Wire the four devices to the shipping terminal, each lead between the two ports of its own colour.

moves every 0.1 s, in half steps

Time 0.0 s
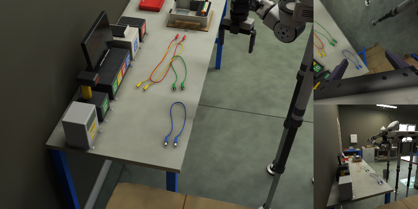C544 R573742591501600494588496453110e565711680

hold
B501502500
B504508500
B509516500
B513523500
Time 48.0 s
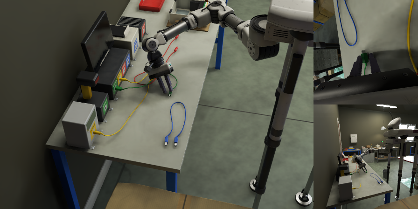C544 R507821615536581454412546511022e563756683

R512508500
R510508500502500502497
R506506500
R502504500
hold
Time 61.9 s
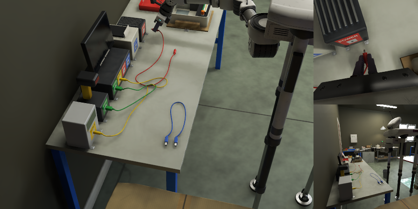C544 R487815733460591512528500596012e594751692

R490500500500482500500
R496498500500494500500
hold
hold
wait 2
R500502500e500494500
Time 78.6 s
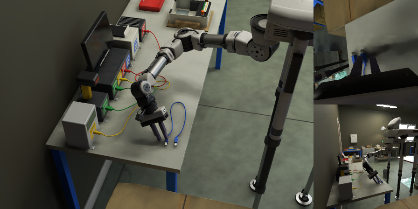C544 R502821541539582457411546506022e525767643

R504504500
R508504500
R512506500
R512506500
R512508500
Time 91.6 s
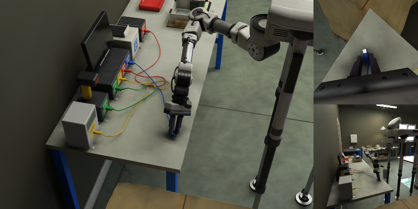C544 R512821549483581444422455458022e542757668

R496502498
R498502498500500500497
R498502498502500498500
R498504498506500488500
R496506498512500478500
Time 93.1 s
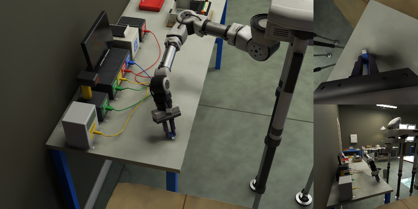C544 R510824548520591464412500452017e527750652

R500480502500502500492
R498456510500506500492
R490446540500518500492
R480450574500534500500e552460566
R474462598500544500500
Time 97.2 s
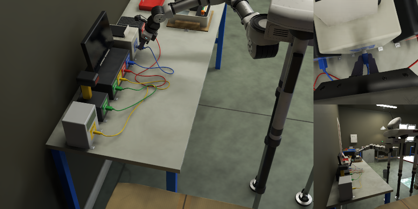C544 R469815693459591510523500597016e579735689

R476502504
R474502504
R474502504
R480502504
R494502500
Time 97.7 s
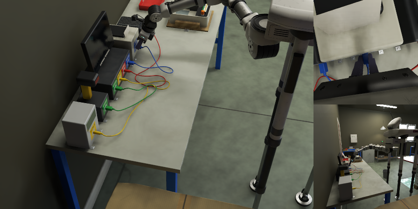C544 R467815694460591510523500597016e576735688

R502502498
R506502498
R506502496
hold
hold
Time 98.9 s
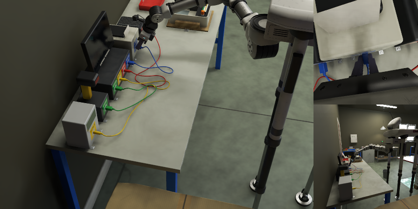C544 R467815694458590510523500597017e578736688

hold
hold
hold
R504492498
R514476496500500498500
R528458492500500498528
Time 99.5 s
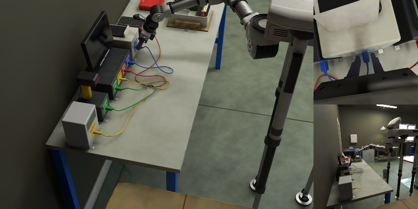C544 R468813693458590510523499597032e579734689

R544440488e548456504
R558432486e562446502
R570434484e574446500
R578440482498500500500e578450496
R578444482
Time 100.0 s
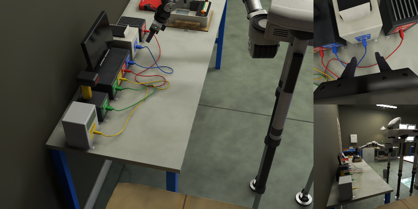C544 R484796690458590511523499597060e596721689

R572450484e578484496
R556462488e564504500
R536476492e540506500
R516490496
R504498500
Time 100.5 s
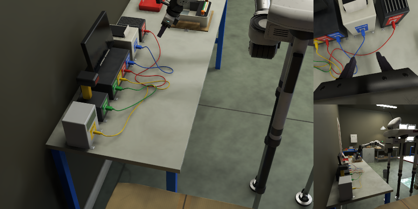C544 R497788687458590510523500597060e610719688

hold
hold
hold
hold
hold
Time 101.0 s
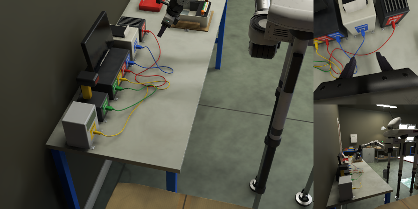C544 R497788687458590510523500597060e610719688

hold
hold
hold
hold
hold
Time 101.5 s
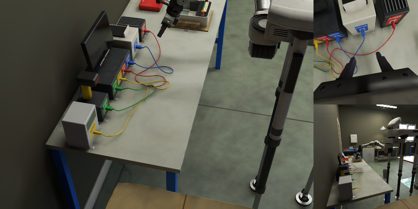C544 R497788687458590510523500597060e610719688

done
